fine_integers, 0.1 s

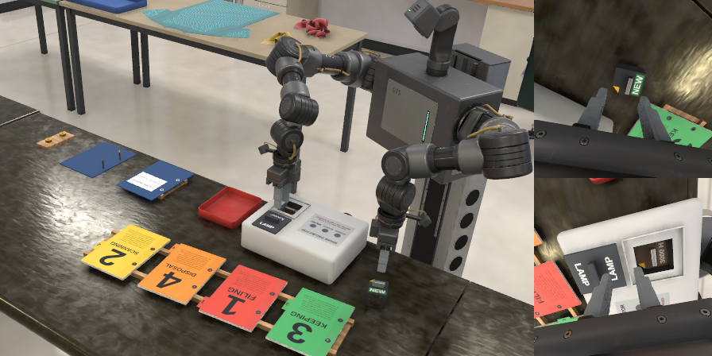R 550 -21 149, 0 0 -100, -90 -44 0, 32. L 444 306 122, 0 0 -100, 71 71 0, 45. Base. Camera 1388 1220 1085, -46 -73 -50, -86 51 5
55039,-2081,14917,26657,-16582,82,3175,44434,30555,12203,11976,28996,-35,4503,0,0,0

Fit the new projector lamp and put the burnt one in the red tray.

51220,-3961,14701,26645,-16558,7,3175,44455,30532,12203,11979,28999,-20,4503,-6,-2,-5
